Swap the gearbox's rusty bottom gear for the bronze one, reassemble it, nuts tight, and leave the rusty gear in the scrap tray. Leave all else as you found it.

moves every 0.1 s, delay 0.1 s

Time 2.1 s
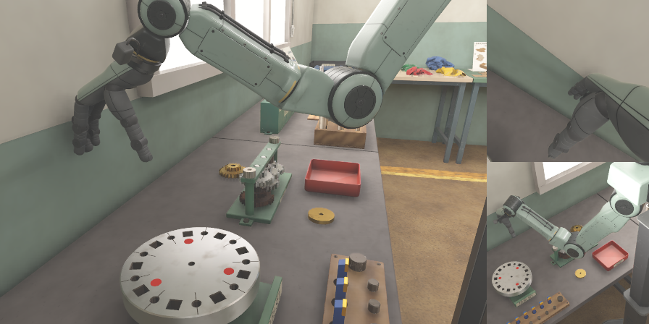C522 R437551396500600500406500533115t519487648i527625649m505626650r484626645e543531407

hold
B496500500
B487500500
B475500500
B463500500
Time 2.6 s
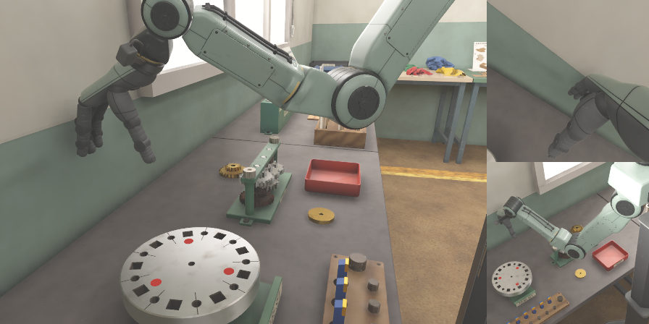C522 R440552395501600500406501533115t519487648i527625649m505626650r484626645e545531406

B454500500
B449500500
B447500500
B449500500
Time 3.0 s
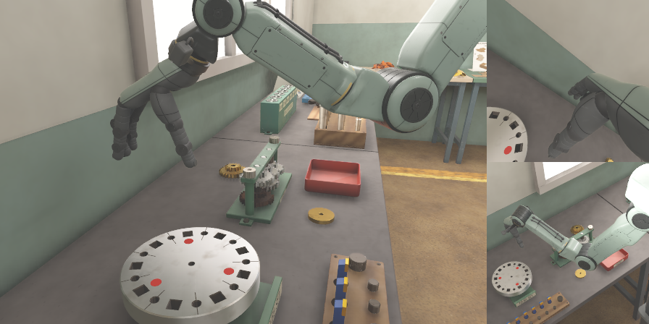C522 R460551388500600500406500533115t519487648i527625649m505626650r484626645e563531399

B453500500
B460500500
B470500500
B482500500
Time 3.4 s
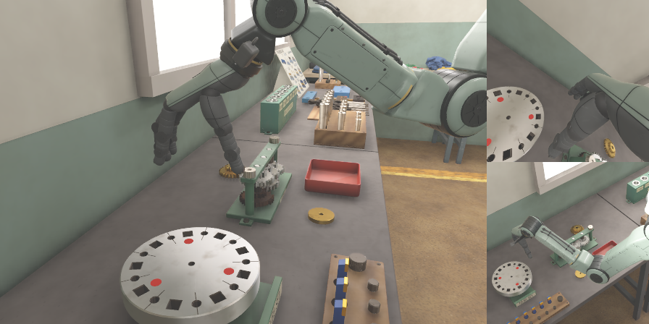C522 R479551381500600500406500533115t519487648i527625649m505626650r484626645e583531392

hold
hold
hold
hold
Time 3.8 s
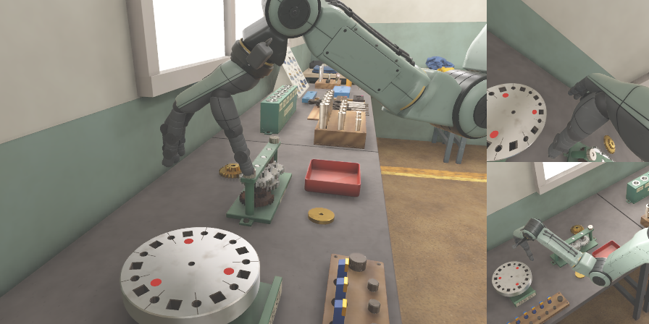C522 R481551380500600500406500533115t519487648i527625649m505626650r484626645e587531391

hold
hold
hold
hold
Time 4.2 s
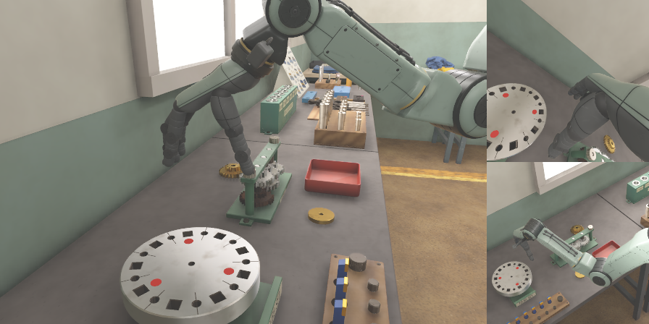C522 R481551380500600500406500533115t519487648i527625649m505626650r484626645e587531391

hold
Ri501500500r500496501
Ri502500500m501500500r500473498
Ri503500500m502500500r501433476
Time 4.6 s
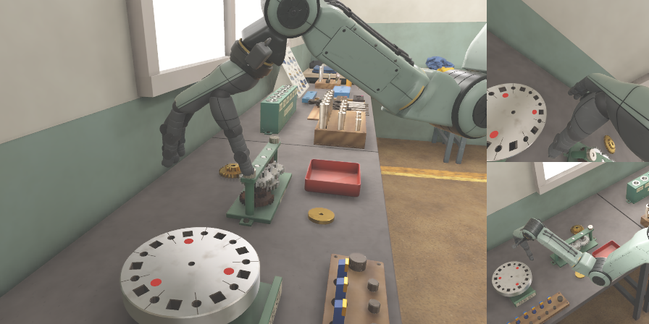C522 R481551380500600500406500533115t519487648i528625649m505626650r484623646e587531391

Rm503500500r502430446
Rr503457440
Rr502488459
Rr501501486
